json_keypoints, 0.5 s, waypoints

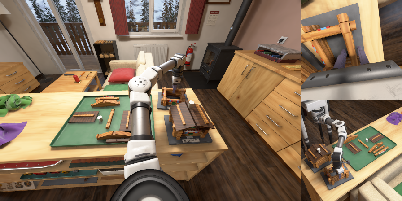R 875 -186 81, 0 0 -100, 99 -12 0, 35. Base. Camera 254 -1 529, 74 -1 -67, -2 -100 0
{"arm": {"points": [874.8, -186.4, 201.3, 847.3, -183.3, 81.4, 901.8, -189.6, 81.3]}, "base": [0.0, 0.0, 0.000]}

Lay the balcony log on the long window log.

{"arm": {"points": [882.3, -140.2, 237.4, 854.8, -137.4, 117.4, 909.3, -143.1, 117.3]}, "base": [-0.1, 0.0, 0.000]}
